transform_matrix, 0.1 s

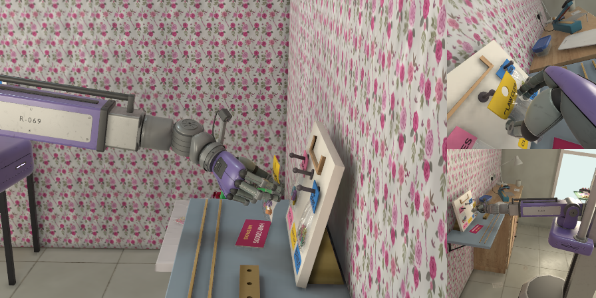R 765 33 135, 90 16 -41, 16 -99 -4, 46, tips 15 14 122, 24 74 123, 6 77 123, -9 31 76, -18 32 69. Base. Camera 905 -1092 552, -20 94 -28, 98 21 0
matrix: 0.409 0.157 0.899 0.765 0.031 -0.987 0.158 0.033 0.912 -0.036 -0.408 0.135; gripper: 0.046; thumb: 0.015 0.014 0.122; index: 0.024 0.074 0.123; middle: 0.006 0.077 0.123; ring: -0.009 0.031 0.076; little: -0.018 0.032 0.069
base: 0.000 0.000 0.000

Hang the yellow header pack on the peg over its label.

matrix: 0.378 0.159 0.912 0.771 0.025 -0.987 0.161 0.030 0.925 -0.038 -0.377 0.134; gripper: 0.044; thumb: 0.015 0.015 0.122; index: 0.024 0.073 0.123; middle: 0.006 0.076 0.123
